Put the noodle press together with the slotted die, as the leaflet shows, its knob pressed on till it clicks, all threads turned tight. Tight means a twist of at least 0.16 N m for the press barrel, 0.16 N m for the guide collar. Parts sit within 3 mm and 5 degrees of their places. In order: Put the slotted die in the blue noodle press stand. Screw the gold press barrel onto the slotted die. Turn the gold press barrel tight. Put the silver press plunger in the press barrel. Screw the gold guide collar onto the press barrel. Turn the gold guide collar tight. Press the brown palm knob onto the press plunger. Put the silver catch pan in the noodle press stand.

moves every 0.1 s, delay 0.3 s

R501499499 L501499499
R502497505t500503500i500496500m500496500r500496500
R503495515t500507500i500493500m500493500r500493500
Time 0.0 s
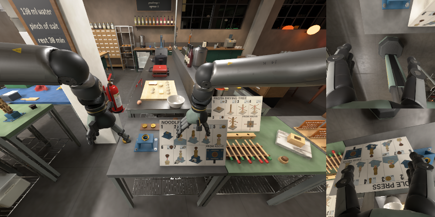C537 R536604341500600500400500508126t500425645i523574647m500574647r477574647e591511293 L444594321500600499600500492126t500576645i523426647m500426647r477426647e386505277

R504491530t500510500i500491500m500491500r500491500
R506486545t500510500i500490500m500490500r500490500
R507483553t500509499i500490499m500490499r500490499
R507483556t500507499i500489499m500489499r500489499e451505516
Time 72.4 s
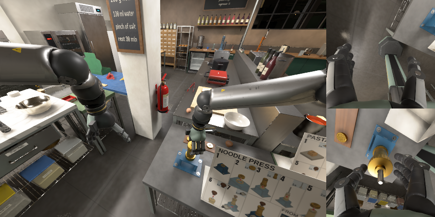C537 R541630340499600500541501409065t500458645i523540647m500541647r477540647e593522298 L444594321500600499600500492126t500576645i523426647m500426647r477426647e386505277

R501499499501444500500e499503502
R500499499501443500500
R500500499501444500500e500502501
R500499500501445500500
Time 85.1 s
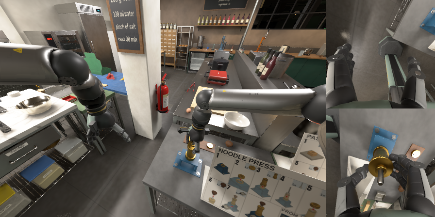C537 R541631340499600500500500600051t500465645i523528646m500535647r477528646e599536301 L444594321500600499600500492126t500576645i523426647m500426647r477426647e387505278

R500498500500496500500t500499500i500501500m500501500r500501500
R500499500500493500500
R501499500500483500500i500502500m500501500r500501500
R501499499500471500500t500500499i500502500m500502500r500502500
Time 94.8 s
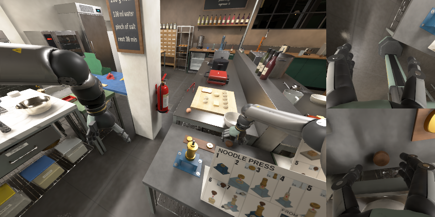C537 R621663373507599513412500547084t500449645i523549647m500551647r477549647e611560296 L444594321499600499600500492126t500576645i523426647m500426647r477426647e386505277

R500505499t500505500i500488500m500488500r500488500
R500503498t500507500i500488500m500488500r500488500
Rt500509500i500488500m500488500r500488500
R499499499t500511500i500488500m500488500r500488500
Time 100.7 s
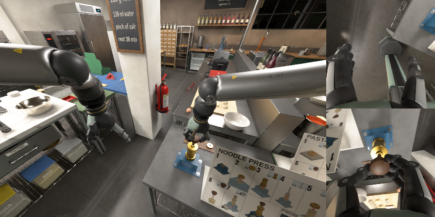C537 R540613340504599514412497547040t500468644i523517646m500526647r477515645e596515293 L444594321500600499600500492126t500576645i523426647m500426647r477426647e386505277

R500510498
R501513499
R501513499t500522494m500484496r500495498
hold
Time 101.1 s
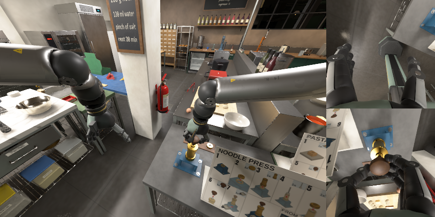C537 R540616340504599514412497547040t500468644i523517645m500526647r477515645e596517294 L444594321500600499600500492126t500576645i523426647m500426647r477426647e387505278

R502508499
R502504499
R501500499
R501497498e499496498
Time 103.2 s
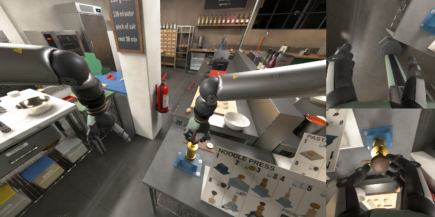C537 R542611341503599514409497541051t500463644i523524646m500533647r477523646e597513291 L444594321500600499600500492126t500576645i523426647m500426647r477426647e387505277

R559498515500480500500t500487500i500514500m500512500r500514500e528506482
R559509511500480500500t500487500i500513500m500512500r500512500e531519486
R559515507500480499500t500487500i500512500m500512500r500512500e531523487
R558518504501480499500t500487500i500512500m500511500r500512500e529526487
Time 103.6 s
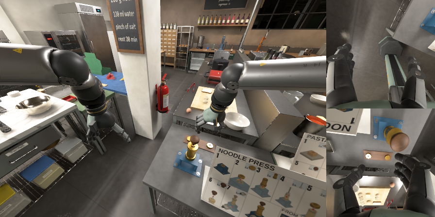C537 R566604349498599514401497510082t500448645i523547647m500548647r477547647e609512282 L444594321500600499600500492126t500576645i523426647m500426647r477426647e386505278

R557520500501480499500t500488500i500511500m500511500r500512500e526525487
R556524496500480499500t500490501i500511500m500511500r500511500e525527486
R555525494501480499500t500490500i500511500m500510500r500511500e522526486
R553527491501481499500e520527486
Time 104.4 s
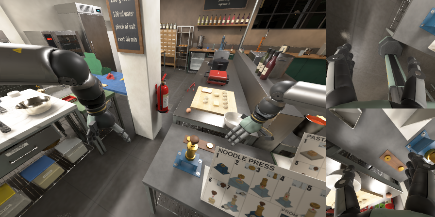C537 R615626347491599511412498452126t500425645i523571647m500570647r477571647e632535268 L444594321500600499600500492126t500576645i523426647m500426647r477426647e386504277

R546531478501480499500e510522487
R545532476501480499500e508522489
R542533475500481499500e506520492
R540536472500480499500e504521494
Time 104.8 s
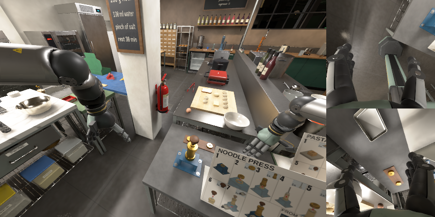C537 R636640338489599509431499428125t500427645i523571647m500570647r477571647e638546261 L444594321499600499600500492126t500576645i523426647m500426647r477426647e386505278

R536537472501480499500e503520494
R525531478501485500500
R514522487501490499500
R504511494500495499500
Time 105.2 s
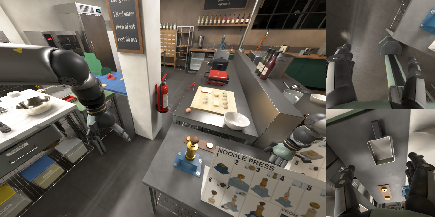C537 R652654328487599506451499413125t500427645i523571647m500570647r477571647e640554257 L444594321499600499600500492126t500576645i523426647m500426647r477426647e386505277

R500502498
hold
hold
hold
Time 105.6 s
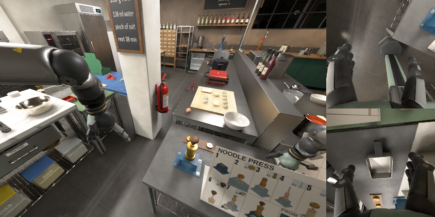C537 R656661325487599505460500408125t500427645i523571647m500570647r477571647e640557258 L444594321499600499600500492126t500576645i523426647m500426647r477426647e386505277

hold
R498499499
hold
R498498499
hold
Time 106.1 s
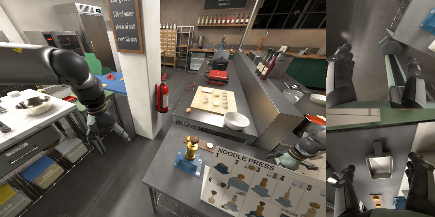C537 R655661325487599505460500408125t500427645i523571647m500570647r477571647e640557258 L444594321499600499600501492126t500576645i523426647m500426647r477426647e386505278

hold
hold
R498506501t500503500i500497500m500497500r500497500
R497513502t500507500i500494500m500494500r500494500
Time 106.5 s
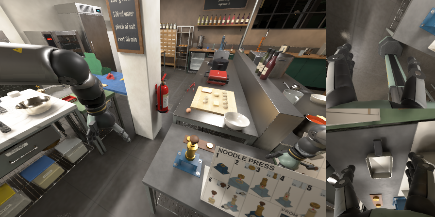C537 R655660325487599505460500408125t500427645i523571647m500570647r477571647e640557258 L444594321499600499600501492126t500576645i523426647m500426647r477426647e386505278

R498518502501499500500t500509500i500491500m500491500r500491500
R499519501t500510499i500490499m500490499r500490499
R499516500t500508499i500490499m500490499r500489499
R498512500t500507500i500490500m500490500r500489500
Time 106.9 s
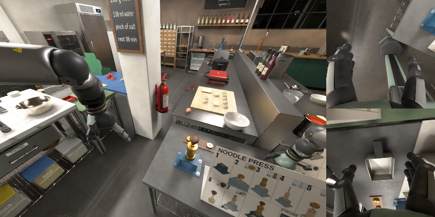C537 R655666326487599506460500408113t500433646i523565647m500564647r477565647e639559260 L444594321499600499600500492126t500576645i523426647m500426647r477426647e386505278

R499507499t500506500i500490500m500490500r500490500
R499503499t500507500i500489500m500489500r500489500
Rt500508500i500488500m500488500r500489500
Rt500509500i500489500m500490500r500495500
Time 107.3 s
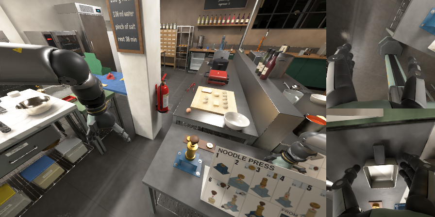C537 R655672327487599506460500408092t500442645i523552647m500551647r477551647e638562262 L444594321499600499600501492126t500576645i523426647m500426647r477426647e386504277

Rt500509500i500495500m500495500r500495500
Rt500499500i500501500m500499500r500499500
Rt500510500i500496500m500493500r500493500
Rt500523499i500490499m500487499r500487499
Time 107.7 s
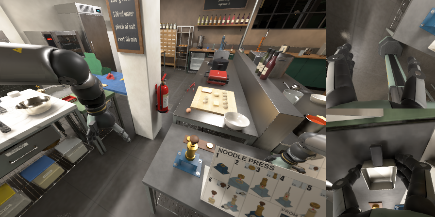C537 R655673327487599506460500408077t500448645i523540647m500543647r477544647e638562262 L444594321499600499600501492126t500576645i523426647m500426647r477426647e386505278

Rt500532496i500485498m500482498r500483498
Rr500483498
R499497499500501500500t500533494i500489498m500476496r500477497
R499487499499503500500
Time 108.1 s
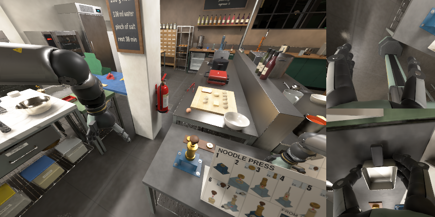C537 R655673327487599506460500408075t500451645i523529645m500543647r477543647e638562262 L444594321499600499600501492126t500576645i523426647m500426647r477426647e386504277

R499473499499505500500
R499455499500508500500m500475496r500476496
R499441499500511500500
R499435499500512500500
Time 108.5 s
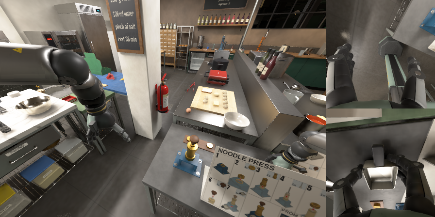C537 R654667326487599505456499410074t500452645i523522644m500544647r477544647e639560260 L444594321499600499600501492126t500576645i523426647m500426647r477426647e386504277

R498436500500512500500
R498435501500512500500
R497436501499512500500e499479497
R490444501499511500500e496470501
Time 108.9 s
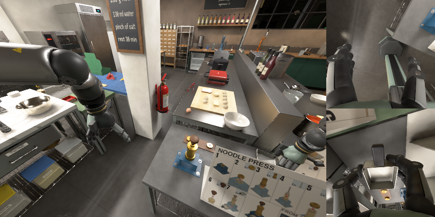C537 R655641327489599508442500419074t500452645i523521644m500544647r477544647e642552252 L444594321499600499600501492126t500576645i523426647m500426647r477426647e386505278

R483452503499510500500e494467502
R474456504500510500500e494469499
R459461505500511500500e494473500
R447467506500512500500e493476503
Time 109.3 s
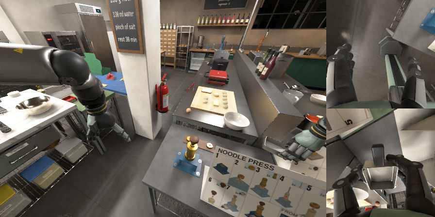C537 R651617327490599510429500430074t500452645i523521644m500544647r477544647e641541249 L444594321499600499600501492126t500576645i523426647m500426647r477426647e386505278

R443473507500511501500e492480507
R440477507500512501500e491483511
R438481505500512501500e490484514
R438483504500512500500
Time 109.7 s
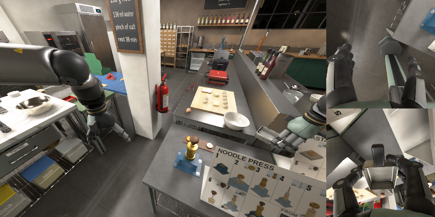C537 R628601331493599512416500445074t500452645i523521644m500544647r477544647e639531249 L444594321499600499600501492126t500576645i523426647m500426647r477426647e386505278

R437485502500512501500e485481519
R437488500500512501500e481476518
R436489499500512501500e479476520
R437491496500511501500e479481523
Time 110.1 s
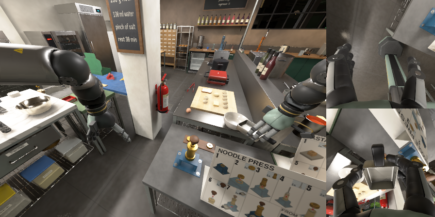C537 R604596332495599512409501459074t500452645i523521644m500544647r477544647e634523255 L444594321499600499600501492126t500576645i523426647m500426647r477426647e386505278

R436493494500511501500e477483525
R436495491500512501500e474484526
R437498487500512501500e472486526
R439501484500512501500e472492528
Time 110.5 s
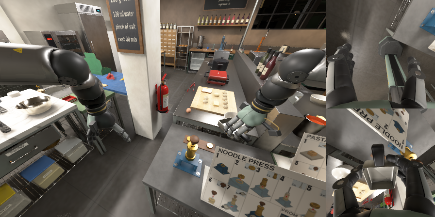C537 R577592331498599513403501476074t500452645i523521644m500544647r477544647e625514264 L444594321499600499600501492126t500576645i523426647m500426647r477426647e386505278

R440504480500512501500e470493529
R443508476500512501500e467493527
R446513471500512501500e465494526
R451521468500512501500e463498527
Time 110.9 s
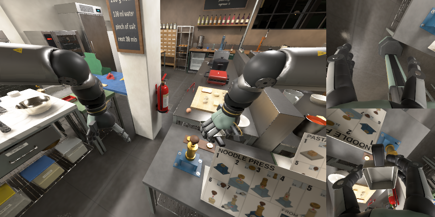C537 R550593324500599513400501495074t500452645i523521644m500544647r477544647e612508276 L444594321499600499600500492126t500576645i523426647m500426647r477426647e386505277

R457530466500513501500
R467540470500513501500
R479550478500512501500
R490557487500512500500e473531531
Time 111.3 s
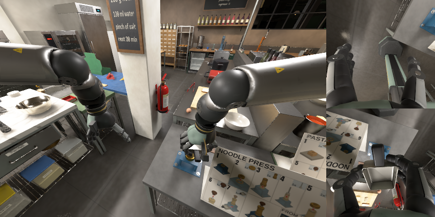C537 R527605309503599513401501516074t500452645i523521644m500544647r477544647e596507288 L444594321500600499600500492126t500576645i523426647m500426647r477426647e387505278

R497562493500512500500e477537529
R501562497501512501500e482543526
R502562498501512501500e484546523
R502561499500512500500e484547519
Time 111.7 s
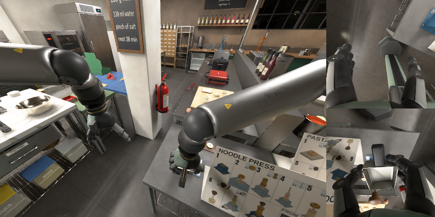C537 R522631305505599512406501533074t500452645i523521644m500544647r477544647e582519301 L444594321500600499600500492126t500576645i523426647m500426647r477426647e387505277

R502563499500512500500e486550516
R501555499501511500500e489545511
R502540499501508500500e492533506
R502524499501504500500
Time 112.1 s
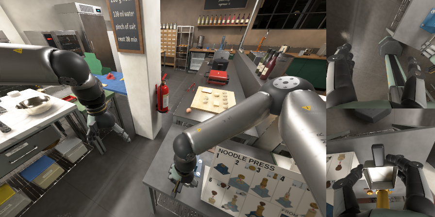C537 R522659304507599511413501550074t500452645i523521644m500544647r477544647e575541310 L444594321500600499600500492126t500576645i523426647m500426647r477426647e387505277

R502509499501502500500
hold
R501499499
hold
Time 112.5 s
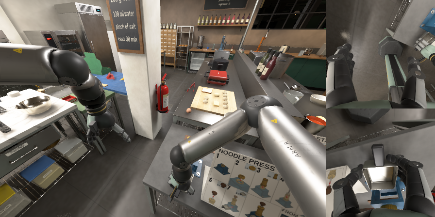C537 R522668304508599511417501555074t500452645i523521644m500544647r477544647e572551312 L444594321500600499600500492126t500576645i523426647m500426647r477426647e387505277

hold
hold
R502499499
hold
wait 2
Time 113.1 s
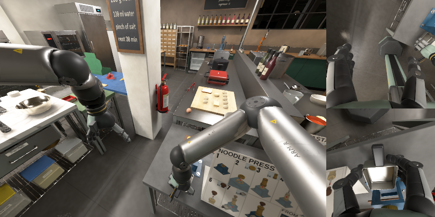C537 R522668304508599511417501555074t500452645i523521644m500544647r477544647e572551312 L444594321500600499600500492126t500576645i523426647m500426647r477426647e387505277

R503504506502499501500
R505508512503498501500
R506507513
R505503512
R502500510
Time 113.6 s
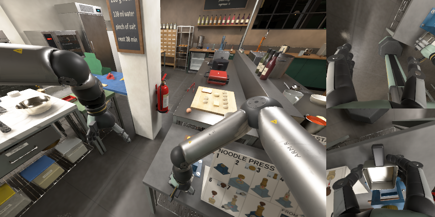C537 R524670307507599513416499554074t500452645i523521644m500544647r477544647e574552312 L444594321500600499600500492126t500576645i523426647m500426647r477426647e387505278

R498499508500499500500
R499499505501497500500
R503499502501494500500
R506498502500492500500
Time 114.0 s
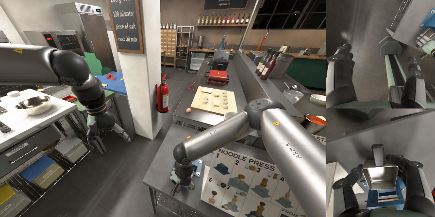C537 R524671312507599513415499553074t500452645i523521644m500544647r477544647e575552311 L444594321500600499600500492126t500576645i523426647m500426647r477426647e387505277

R509498505500491500500e514501497
R512499508501492501500e522505495
R513500511501493501500e521505495
R512500514500495500500
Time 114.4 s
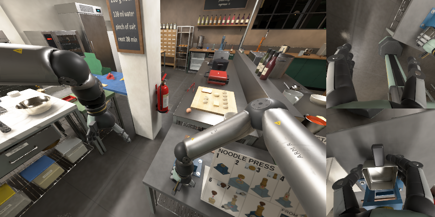C537 R526671313506599514411499546074t500451645i523521644m500544647r477543647e579552311 L444594321500600499600500492126t500576645i523426647m500426647r477426647e387505278

R511500515
R508501513
R505501509e507507498
R503501504
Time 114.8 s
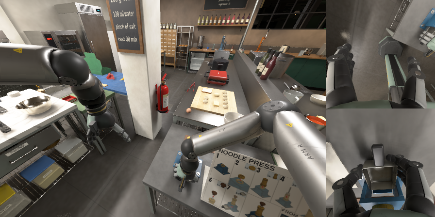C537 R531671320504599515408499538074t500452645i523521644m500544647r477544647e586553309 L444594321500600499600500492126t500576645i523426647m500426647r477426647e386505277

R502500500
hold
hold
Rt500524498m500481498r500482498
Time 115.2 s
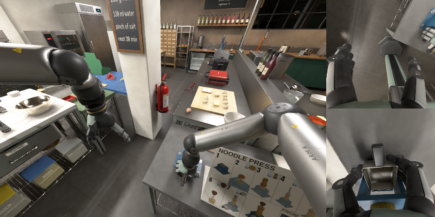C537 R533671323505599514408499538074t500452645i523521644m500544647r477544646e588554308 L444594321500600499600500492126t500576645i523426647m500426647r477426647e387504277

R501499499t500508500m500493500r500494500
Rt500499500m500501500r500500501
R500499499i500501500r500501500
Rt500499500i500502500
Rm500501500
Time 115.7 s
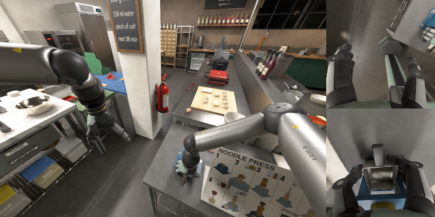C537 R533671323505599515408499538078t500450645i523521644m500546647r477546647e588554308 L444594321500600499600500492126t500576645i523426647m500426647r477426647e387504277

Rt500498500i500504500m500502500r500502500
Rt500494500i500510501m500507500r500507500
Rt500489500i500518502m500509500r500510500
Ri500522502m500509500r500509500
Rt500495500i500520502m500505500r500504500
Rt500500501i500516501m500501500
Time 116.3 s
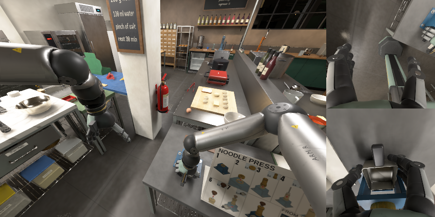C537 R533671323505599515408499538089t500444645i523531645m500552647r477552647e588554308 L444594321500600499600500492126t500576645i523426647m500426647r477426647e387504277

Rt500502500i500510500
Rt500503500
R500499497
R497498491
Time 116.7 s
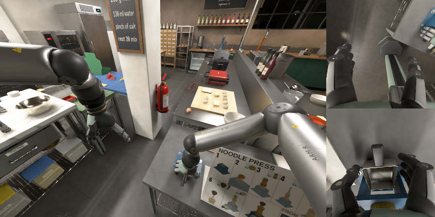C537 R533671323505599515408499538097t500440645i523553647m500556647r477556647e588554308 L444594321500600499600500492126t500576645i523426647m500426647r477426647e387504277

R494498484
R491501476
R491503473499501499500
R500502478
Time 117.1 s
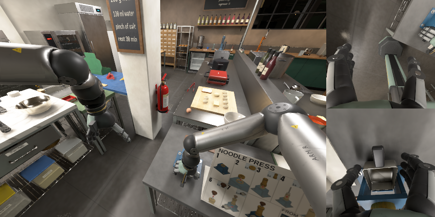C537 R531671319504599515408499538095t500443645i523555647m500556647r477556647e587554309 L444594321500600499600500492126t500576645i523426647m500426647r477426647e386504277

R510500485e506499499
R517500491e513496496
R518500498
R513500505
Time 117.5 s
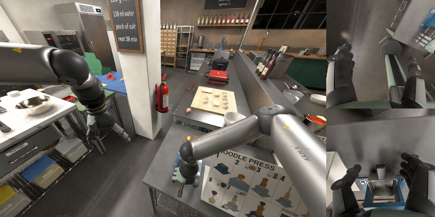C537 R531672311506599514408500539095t500443645i523555647m500556647r477556647e586556309 L444594321500600499600500492126t500576645i523426647m500426647r477426647e387504277

R508499511
R507499514
R507499514e511505497
R506499513e512509496
